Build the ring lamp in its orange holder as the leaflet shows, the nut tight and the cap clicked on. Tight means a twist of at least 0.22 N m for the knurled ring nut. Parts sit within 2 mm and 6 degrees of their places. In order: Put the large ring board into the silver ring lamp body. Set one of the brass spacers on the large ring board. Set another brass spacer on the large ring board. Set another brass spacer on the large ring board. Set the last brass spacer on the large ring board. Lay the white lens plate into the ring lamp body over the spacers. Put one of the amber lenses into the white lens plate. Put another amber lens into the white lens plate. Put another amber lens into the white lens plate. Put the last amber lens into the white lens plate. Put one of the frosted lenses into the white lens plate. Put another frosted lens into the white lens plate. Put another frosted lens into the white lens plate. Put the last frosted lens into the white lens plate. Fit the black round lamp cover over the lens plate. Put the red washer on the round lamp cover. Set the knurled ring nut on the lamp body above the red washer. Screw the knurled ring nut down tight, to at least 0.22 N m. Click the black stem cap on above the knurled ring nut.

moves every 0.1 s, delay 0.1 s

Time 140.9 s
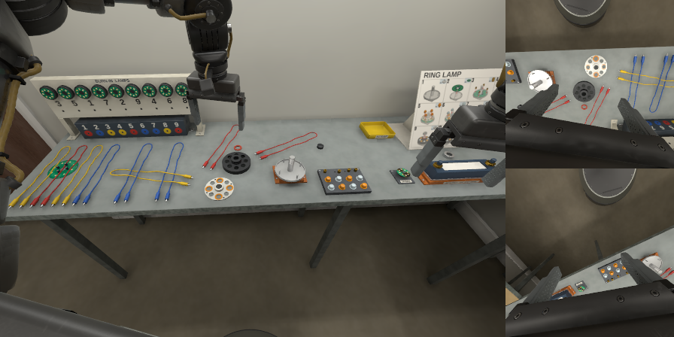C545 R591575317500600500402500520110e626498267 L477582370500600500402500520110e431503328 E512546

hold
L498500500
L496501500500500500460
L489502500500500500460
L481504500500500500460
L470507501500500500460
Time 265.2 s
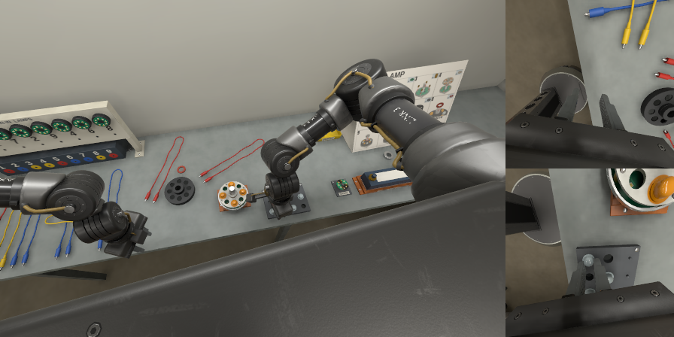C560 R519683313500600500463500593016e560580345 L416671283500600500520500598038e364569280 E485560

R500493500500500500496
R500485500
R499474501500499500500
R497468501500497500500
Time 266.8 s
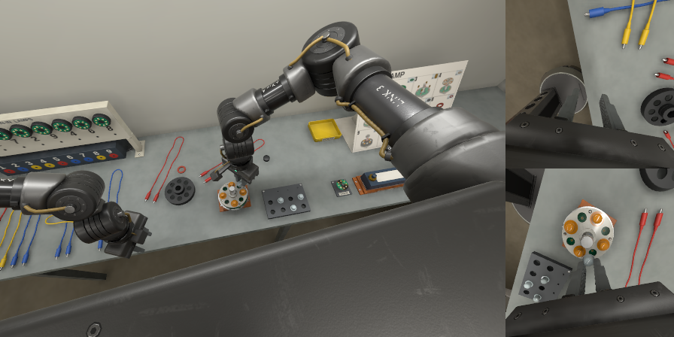C560 R488669334500600500418500557016e537564346 L416672283500600500520500598038e364569280 E485560

R498502502500498500500
hold
hold
hold
hold
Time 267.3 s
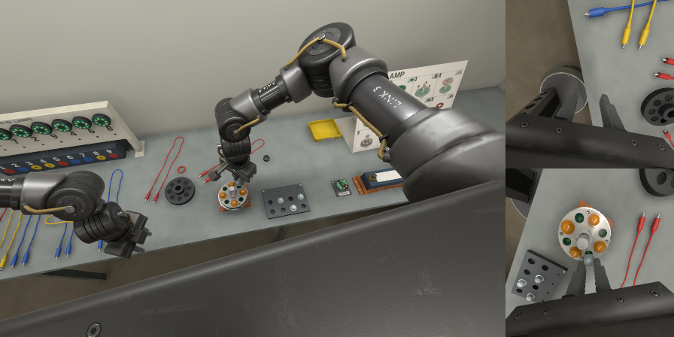C560 R488669335500600500417500556016e536564346 L416672283500600500520500598038e364569280 E485560

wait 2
R500505500
R500510500
R500514500
R500513500
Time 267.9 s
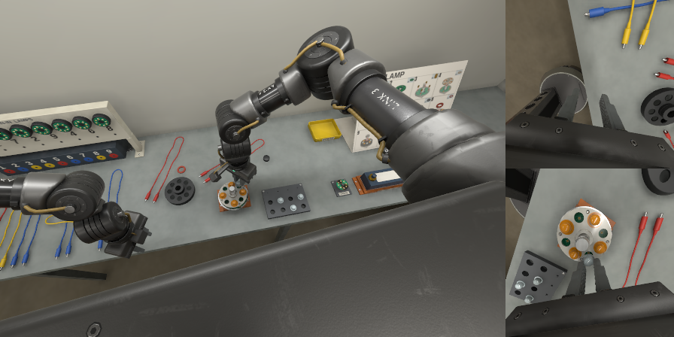C560 R488672335500600500417500556016e536566346 L416672283500600500520500598038e364569280 E485560

R500510500
R500507500
R500505499
hold
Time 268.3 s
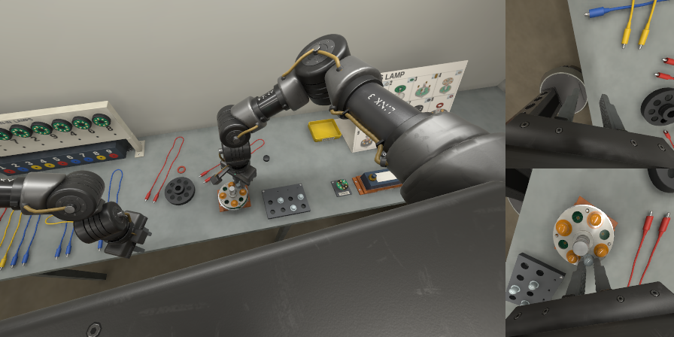C560 R488676335500600500417500556016e535569345 L416672283500600500520500598038e364569280 E485560

R500500500
hold
hold
R501500500500500500510
R501500500500500500505
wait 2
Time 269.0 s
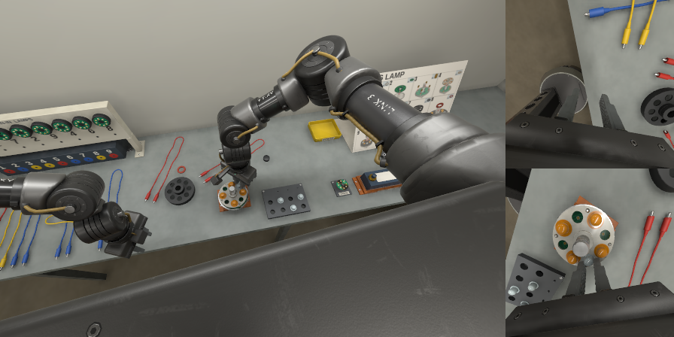C560 R488676335500600500417500556023e535569345 L416672283500600500520500598038e364569280 E485560

R500499500
R500497500
R500494500
R500491500
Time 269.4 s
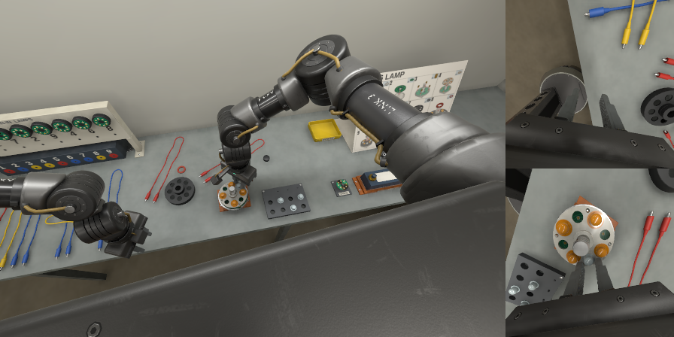C560 R488675335500600500417500556021e536568345 L416672283500600500520500598038e364569280 E485560

R501490500
R502493499500501500500
R506495499500505500505
R513497498500511500500
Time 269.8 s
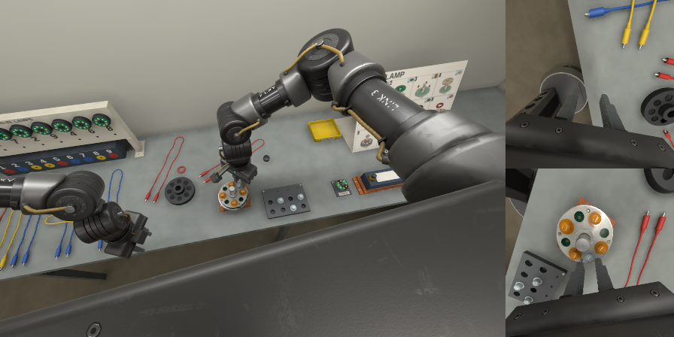C560 R489672335500600500418500558021e537566346 L416672283500600500520500598038e364569280 E485560

R522497497500516500500
R532498495500518500500
R541498494500519500500
R549498493500519500500e545498506
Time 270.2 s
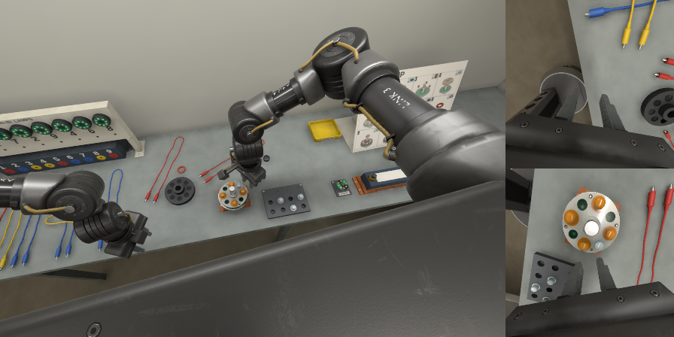C560 R500671333500600500434500575026e548567348 L416672283500600500520500598038e364569280 E485560

R554499492500519500500
R557501491500519500500
R558503491500519500500
R557505491500518500500
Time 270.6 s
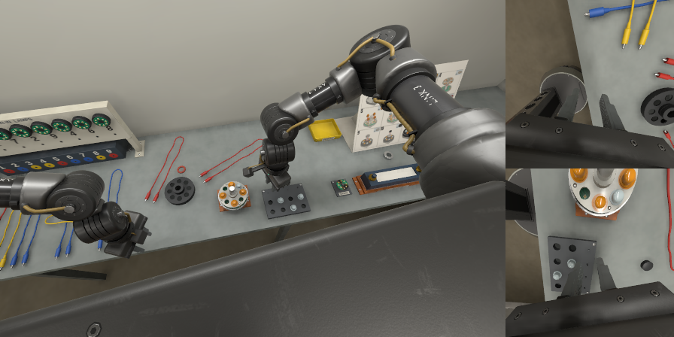C560 R521671330500600501455499589026e568567349 L416671283500600500520500598038e364569280 E485560

R553506492499518500500
R547507492499519499500
R538507494500519500500
R529507496500518500500
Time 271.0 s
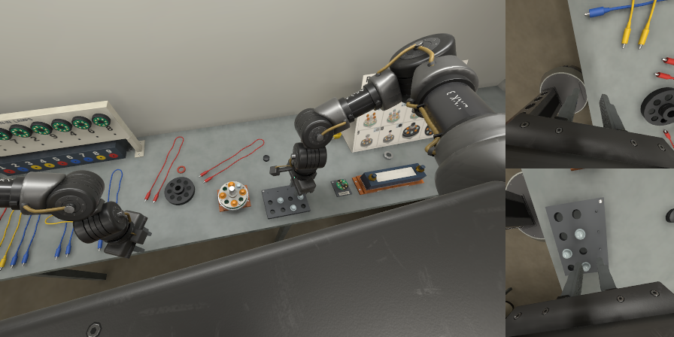C560 R541674327500600500481500598026e587569345 L416671283500600500520500598038e363569280 E485560

R520507497500514500500e519502493
R511506499500509500500
R504504500500504500500
R501502500
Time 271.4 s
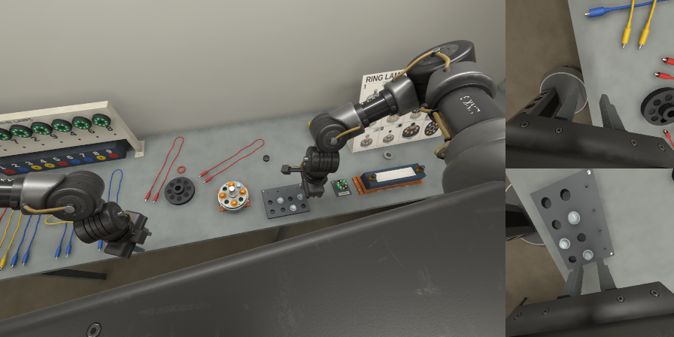C560 R545676327500600500492500600026e593570343 L416672283500600500520500598038e364569280 E485560

hold
hold
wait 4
R500508499
R500515498
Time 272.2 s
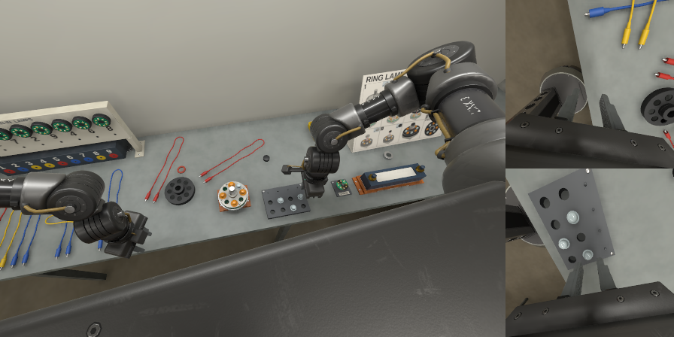C560 R545677327500600500492500600026e593570343 L416672283500600500520500598038e364569280 E485560

R501518498
R501515499
R500510499
R500504500
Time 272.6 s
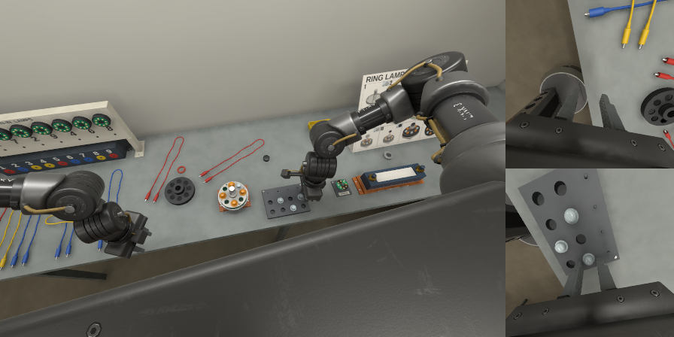C560 R545683326500600500492500600026e592575342 L416672283500600500520500598038e364569280 E485560

hold
R500499500500500500487
hold
R500500500
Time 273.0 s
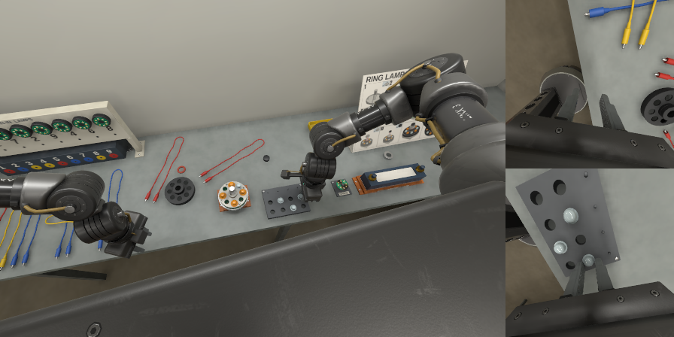C560 R545683326500600500492500600016e592575342 L416672283500600500520500598038e364569280 E485560

hold
R500498500
R500489500500500500496
R499478500500501500500
R497471500500503500500
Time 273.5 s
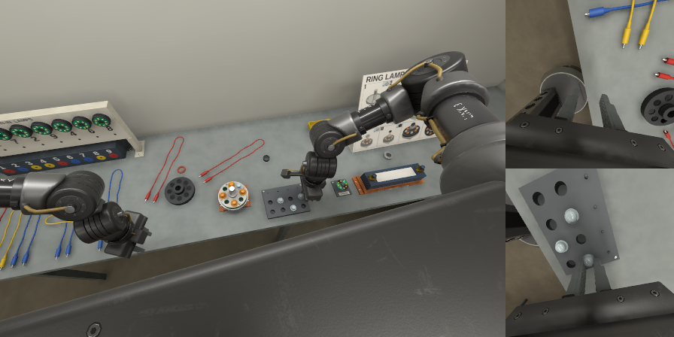C560 R545679326500600500493500600016e593572342 L416672283500600500520500598038e364569280 E485560

R493471498500505499500
R484478497500509499500
R474485497500512500500
R462491496500515500500e459498512
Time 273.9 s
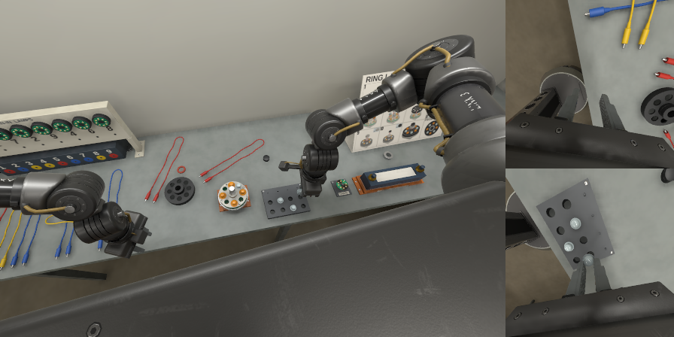C560 R540670325500600500503500600016e588567345 L416672283500600500520500598038e363569280 E485560

R454493495500515500500e449499512
R446494493500515500500e440501510
R441495493500515500500e439504506
R440497493500515500500e437504502
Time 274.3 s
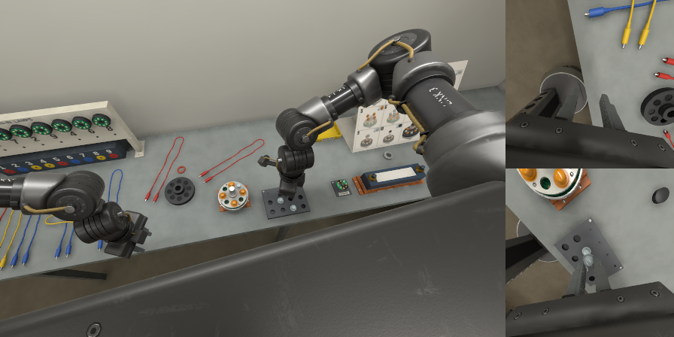C560 R520668323500600500523500597016e567568349 L416672283500600500520500598038e364569280 E485560

R440499493500515500500
R446501493500515500500
R452502494500515500500
R463503495500515500500
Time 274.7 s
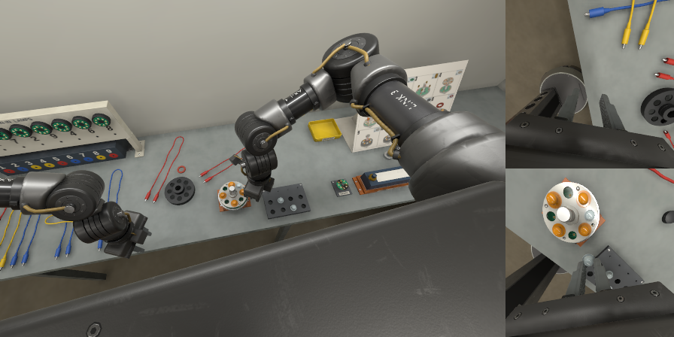C560 R499667320501600500543500590016e545570347 L416671283500600500520500598038e364569280 E485560

R472503496500514501500
R484504498500510501500
R491503500500506501500
hold
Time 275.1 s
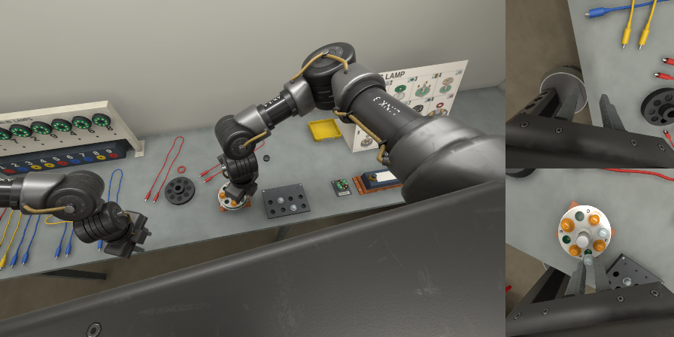C560 R491669319500600500555500583016e539572345 L416671283500600500520500598038e364569280 E485560

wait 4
R500500500
hold
hold
R500505500
R501511500
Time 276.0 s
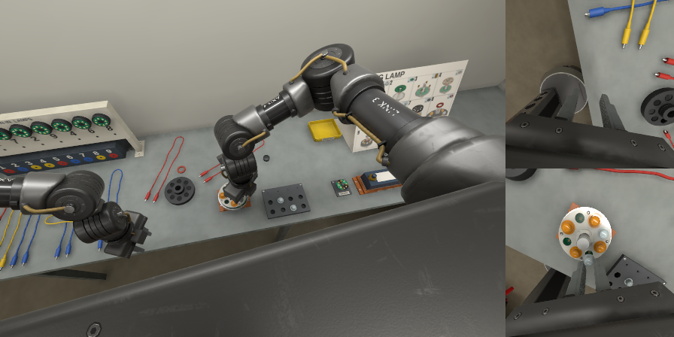C560 R491669319500600500556501583016e539573345 L416671283500600500520500598038e364569280 E485560

R501514499
R500512499
R500510500
R500508500
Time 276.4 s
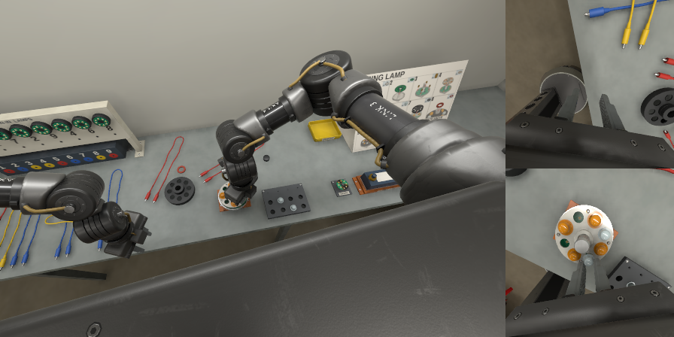C560 R491674319500600500556500583016e538576344 L416671283500600500520500598038e364569280 E485560

hold
hold
hold
R500500500501500500510
R500500500501500500505
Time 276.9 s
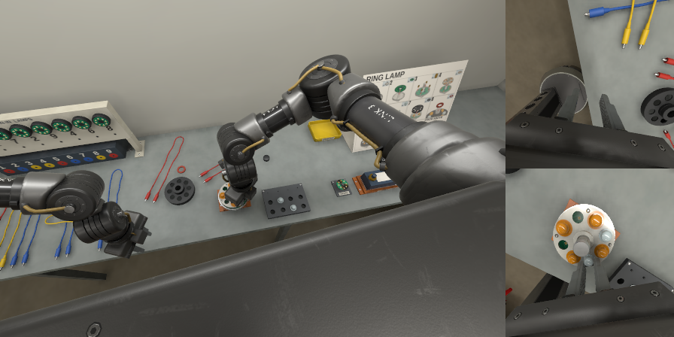C560 R491675319500600500556500583016e538577344 L416671283500600500520500598038e364569280 E485560

hold
hold
R500499500
R500497500
R500494500
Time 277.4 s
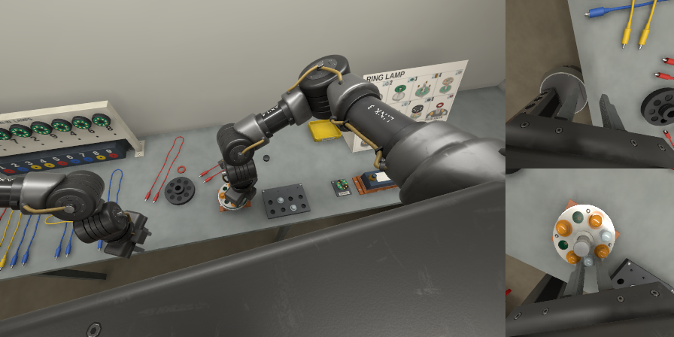C560 R491675319500600500556500583021e538577344 L416671283500600500520500598038e364569280 E485560

R500491500
R502491500499502500500
R504494499499504500500
R509496499500508500505
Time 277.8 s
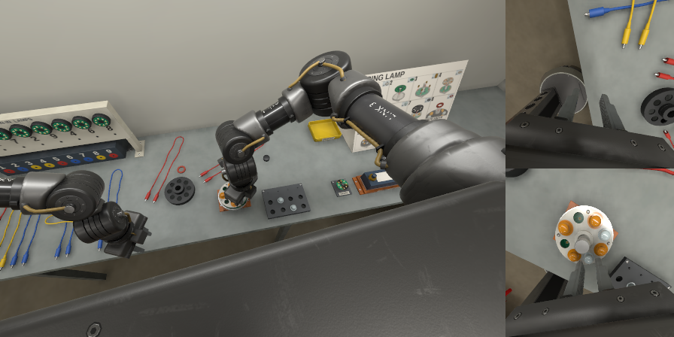C560 R491672320500600500557500582021e539575345 L416671283500600500520500598038e364569280 E485560

R516497498500513500500
R525498497500517500500
R534499495500519500500
R542499494500519500500e535501504
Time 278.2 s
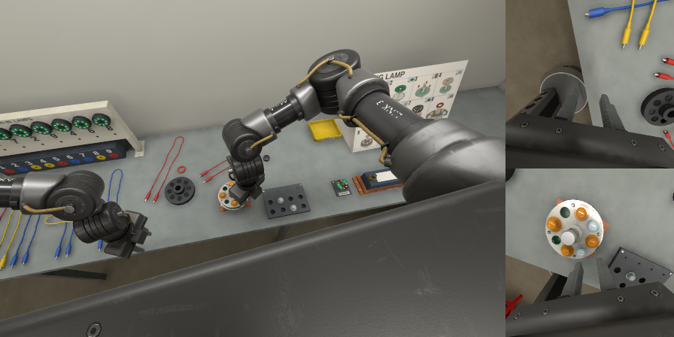C560 R498671319500600500570500571026e547576346 L416671283500600500520500598038e364569280 E485560

R549500493500519499500e542500504
R551502493500519500500e546502501
R552504493500519500500
R549505493500519500500
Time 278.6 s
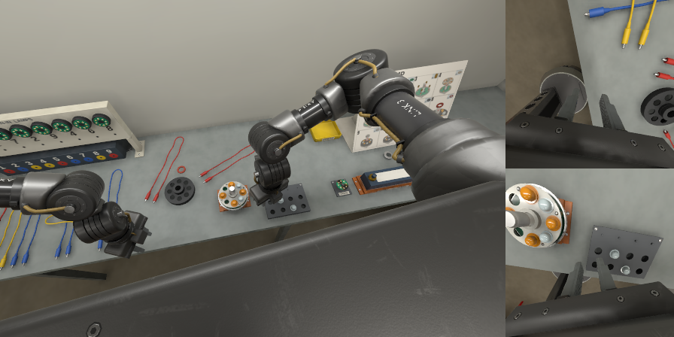C560 R516672316500600500586500551026e565577347 L416672283500600500520500598038e364569280 E485560

R543506495500518500500
R535507495499518499500
R527507496499518499500
R517506497500514500500
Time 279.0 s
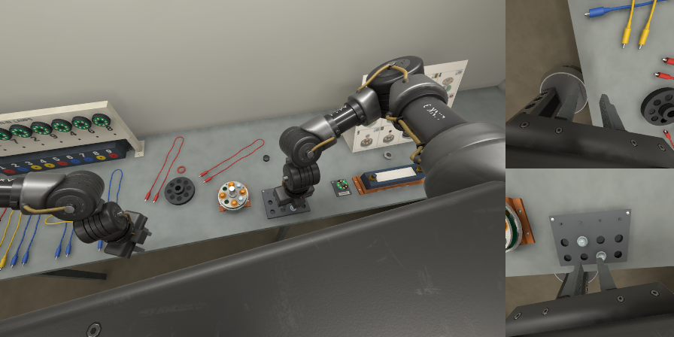C560 R532674314500600500596500528026e580579344 L416671283500600500520500598038e363569280 E485560

R510505498500509500500
R504504500500504500500
R501502501
hold
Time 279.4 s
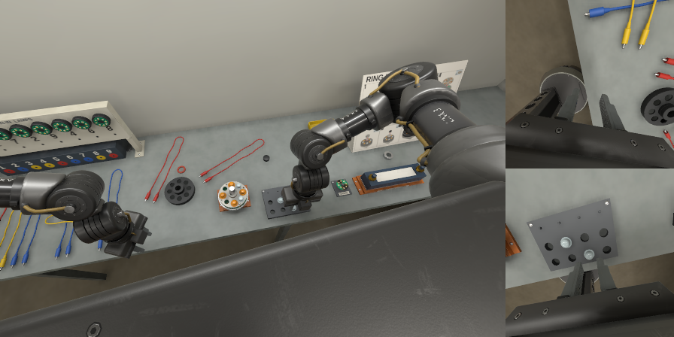C560 R536676314500600500599500517026e583580343 L416671283500600500520500598038e364569280 E485560

hold
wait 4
R500507499
R501514498
R501518498
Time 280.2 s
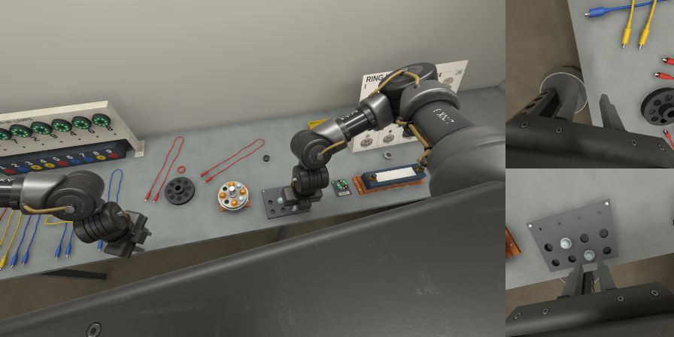C560 R536677314500600500599500517026e583582342 L416672283500600500520500598038e364569280 E485560

R501516499
R500510500
R500504500
hold
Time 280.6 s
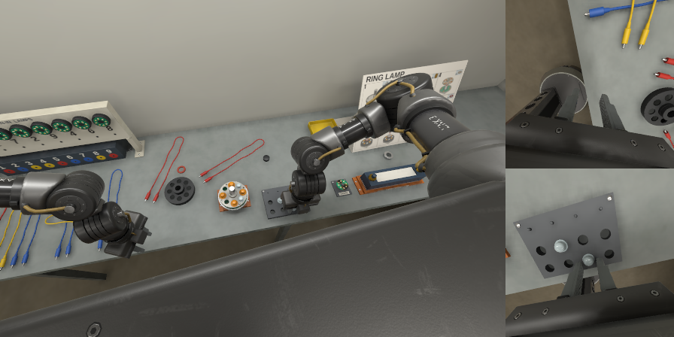C560 R536683313500600500599500517026e584585341 L416671283500600500520500598038e363569280 E485560

R500500500500500500487
hold
hold
hold
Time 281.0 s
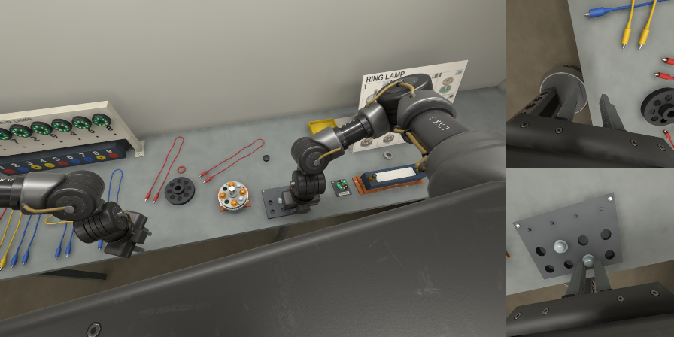C560 R536683313500600500599500517016e584585341 L416672283500600500520500598038e364569280 E485560

R500498500
R500489500500500500496
R500479500
R498472500500502500500e494478510
R494471499500505500500
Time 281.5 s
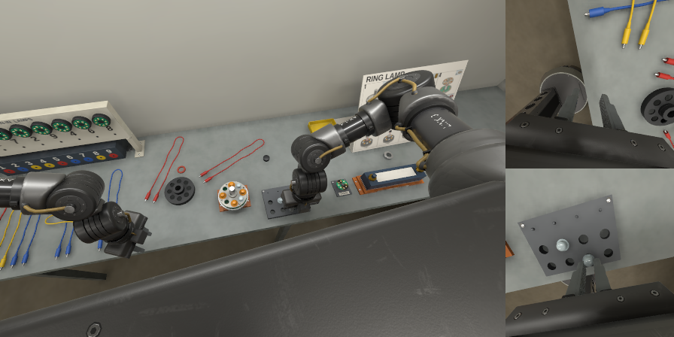C560 R536678313500600500599500517016e583580343 L416672283500600500520500598038e364569280 E485560

R486478500500509500500
R478486501500512499500
R468491502500514499500
R460493502500515500500
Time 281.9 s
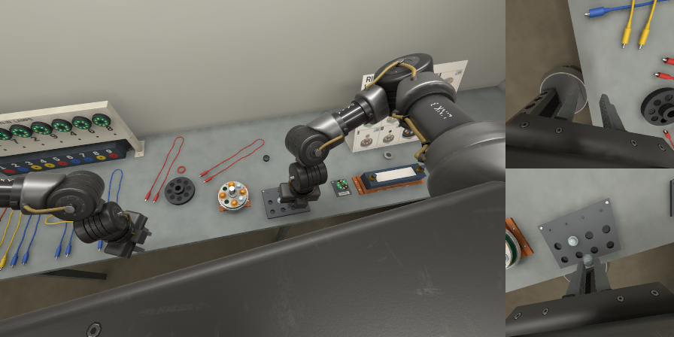C560 R530670314500600500600500504016e573576346 L416672283500600500520500598038e363569280 E485560

R451493503500515500500e449495505
R445494503500516500500e439487504
R442495503500515500500e438486501
R441497503500515500500e445492497
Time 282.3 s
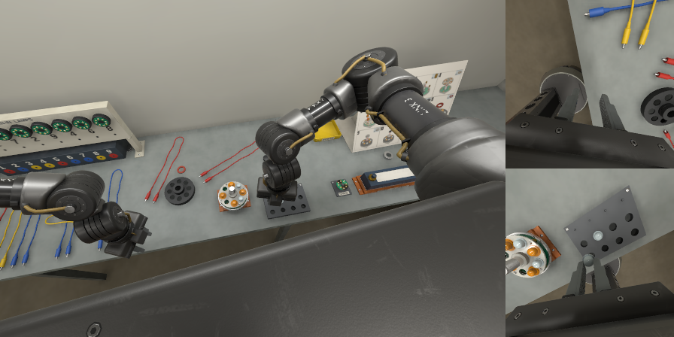C560 R511668315500600500599500483016e552572347 L416672283500600500520500598038e363569280 E485560

R442499503500515501500e451500492
R445501503500515501500
R451502503500515501500
R457502503500516500500
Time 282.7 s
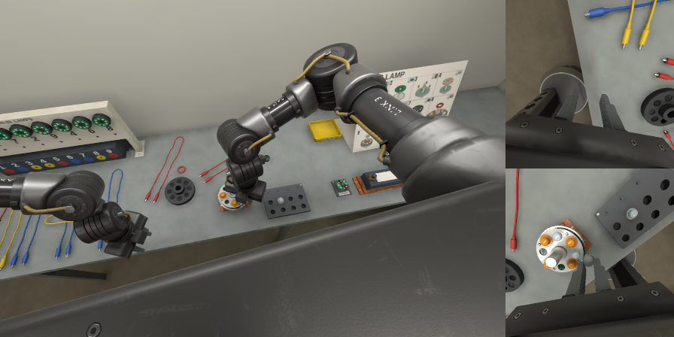C560 R489667316500600500593500464016e534573344 L416672283500600500520500598038e364569280 E485560

R466503502500515500500
R474503501500514500500
R485503501501509501500
R493503500501506501500
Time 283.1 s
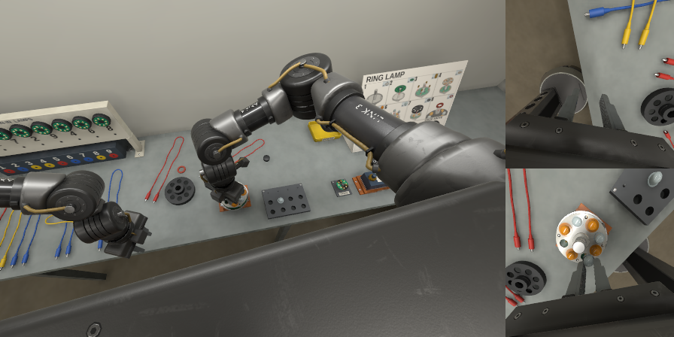C560 R476669316500600500584500446016e526575340 L416672283500600500520500598038e364569280 E485560

R499502500500502500500
R500501500
hold
hold
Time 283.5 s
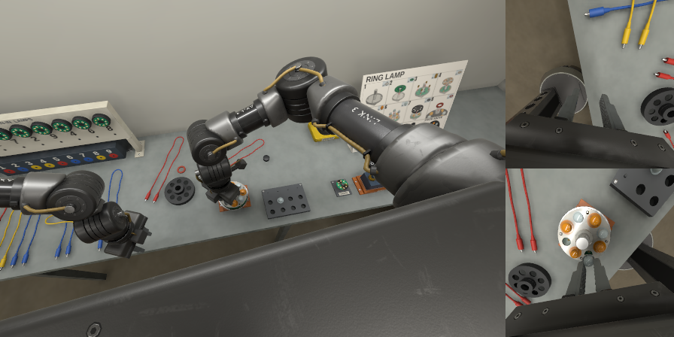C560 R475669316500600500583500444016e525575340 L416672283500600500520500598038e364569280 E485560

hold
hold
hold
R500505500
R500510500
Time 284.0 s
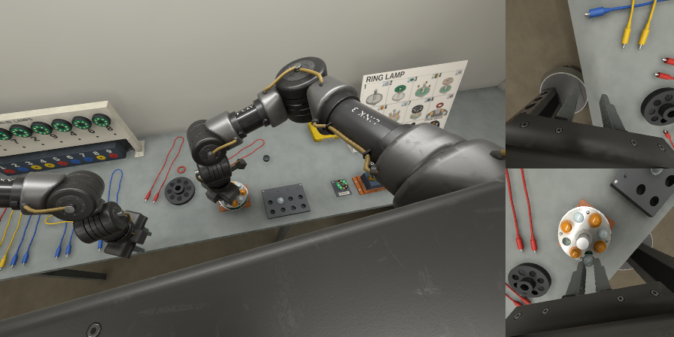C560 R475670316500600499583500444016e525576340 L416672283500600500520500598038e364569280 E485560

R500513500
R500512500
R500510500
R500508500
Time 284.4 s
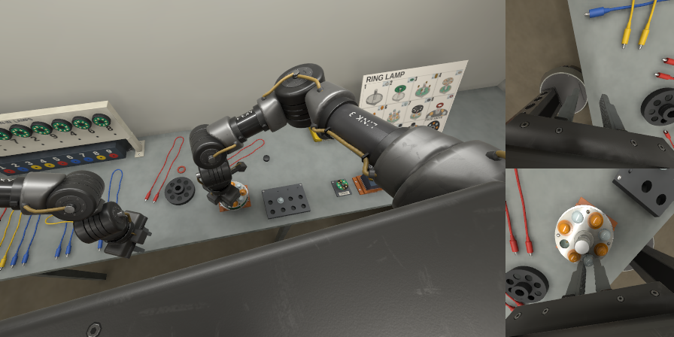C560 R475674316500600500583500444016e525579338 L416672283500600500520500598038e364569280 E485560

R500504500
hold
R500500500
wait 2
R500500500500500500510
R500500500500500500505
